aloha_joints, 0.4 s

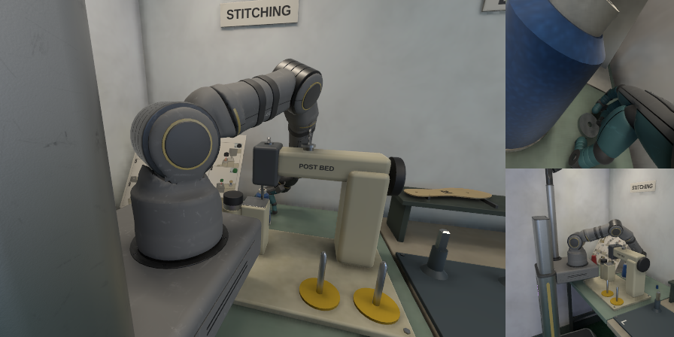R joints 35 64 27 84 21 41 -105, 507 -6 -2, -8 3 -100, 35 94 0, 26, tips 13 12 90, 13 66 91, 5 36 62. Torso joints 574. Base. Camera -214 -215 367, 91 32 -27, 34 -94 2
[0.605, 1.122, 0.466, 1.473, 0.359, 0.711, -1.839, 0.33, 0.013, 0.012, 0.090, 0.013, 0.066, 0.091, 0.005, 0.036, 0.062, 0.574, 0.000, 0.000, 0.000]

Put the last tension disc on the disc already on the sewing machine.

[0.605, 1.127, 0.465, 1.471, 0.358, 0.710, -1.841, 0.22, 0.014, 0.017, 0.090, 0.014, 0.059, 0.091, 0.005, 0.036, 0.062, 0.574, 0.000, 0.000, 0.000]
